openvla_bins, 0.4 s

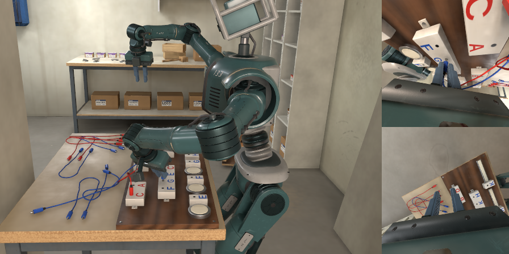R -216 -212 1553, 3 84 55, 98 9 -18, 26. L -94 150 1136, 28 58 76, -87 -18 45, 11. Base. Camera 1432, 3 -95 -31

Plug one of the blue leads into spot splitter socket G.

128 128 128 128 128 128 61 128 135 130 128 128 128 16 128 128 128
